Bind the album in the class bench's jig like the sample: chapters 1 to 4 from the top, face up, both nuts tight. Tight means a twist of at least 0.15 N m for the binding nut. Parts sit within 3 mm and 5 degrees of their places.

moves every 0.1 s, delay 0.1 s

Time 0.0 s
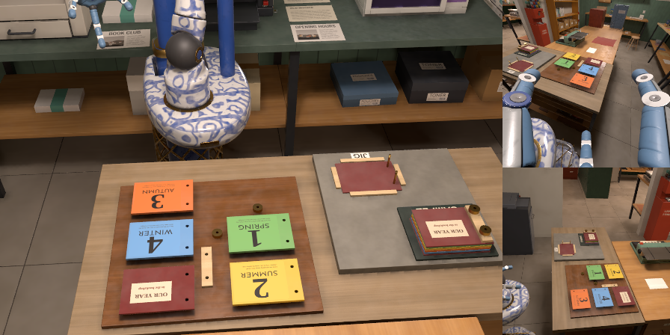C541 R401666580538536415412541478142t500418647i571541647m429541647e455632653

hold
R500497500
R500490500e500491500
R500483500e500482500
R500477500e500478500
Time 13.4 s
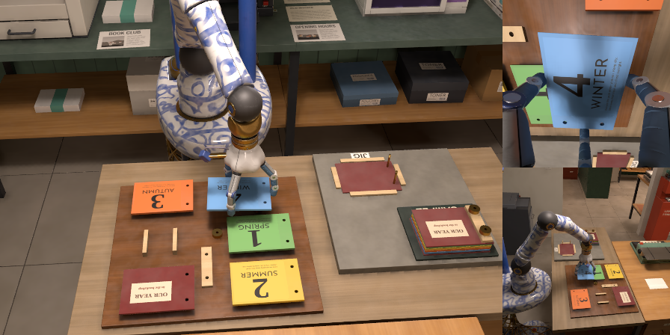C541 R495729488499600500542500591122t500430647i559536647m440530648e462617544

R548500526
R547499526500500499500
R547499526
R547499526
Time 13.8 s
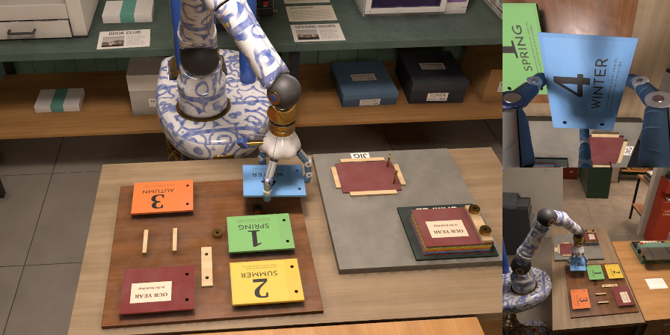C541 R519729501500600500542500591122t500430647i559536647m440530648e470617545

R548500526501500499500
R549500524
R550500521
R550499516
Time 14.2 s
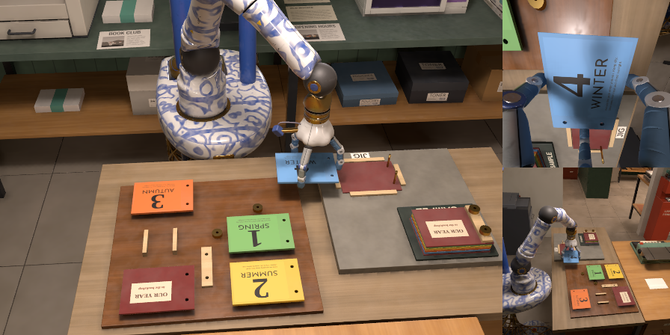C541 R540729513500600500542500591122t500430647i559536647m440530648e480619544

R547499511
R538499506
R526500503
R513500502
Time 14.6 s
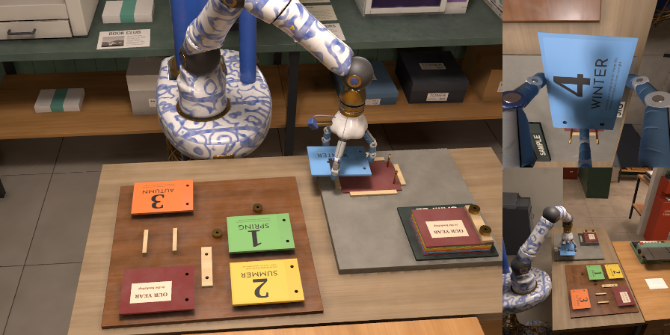C541 R558729518500600501542500591122t500430647i559536647m440530648e492625540

hold
hold
R499499499
hold
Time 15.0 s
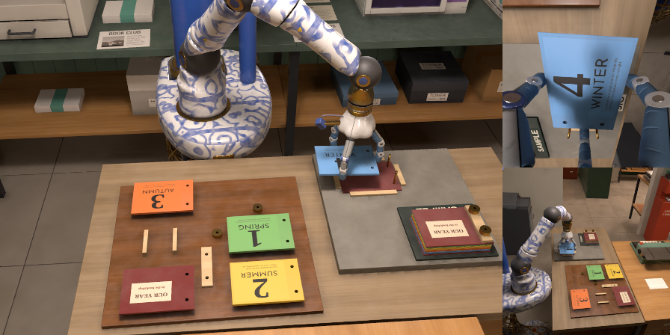C541 R563729519500600501542499591122t500430647i559536647m440530648e494627540

hold
hold
R505501500500499499500
R511502499499498499500
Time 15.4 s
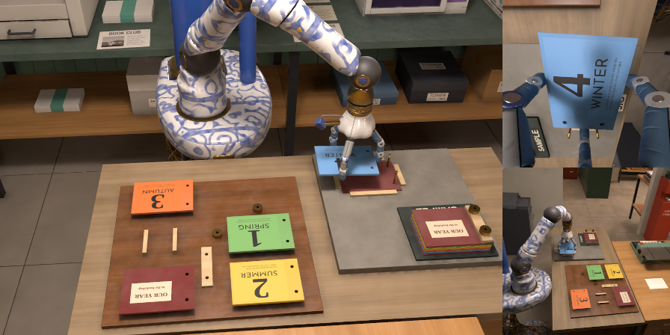C541 R563729519500600501542499591122t500430647i559536647m440530648e494627540

R514502499499498499500
R512502499500498499500
R507501499
hold
